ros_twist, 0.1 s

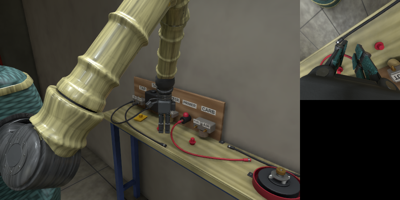R 655 -207 77, 0 0 -100, 90 44 0, 26. Camera -135 -634 565, 79 50 -36, 53 -85 -2

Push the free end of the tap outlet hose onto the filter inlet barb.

twist: {linear: {x: -0.047, y: 0.008, z: -0.037}, angular: {x: -0.04, y: 0.01, z: -0.74}}
gripper: {position: 0.026}
